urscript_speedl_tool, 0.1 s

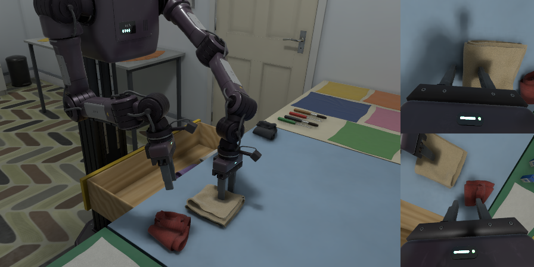R -71 513 739, 19 97 -15, -7 -14 -99, 42. L 95 625 845, -1 99 -12, -55 -11 -83, 53. Base. Camera 1425, 1 45 90, 100 -2 0

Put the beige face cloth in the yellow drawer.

speedl(in_tool([0.000, 0.000, 0.000, 0.00, 0.00, 0.00]), a=5) # right
rq_move(158) # right
speedl(in_tool([0.001, 0.016, 0.005, -0.09, 0.00, -0.01]), a=5) # left
rq_move(165) # left
set_base([0.000, 0.000, 0.00])
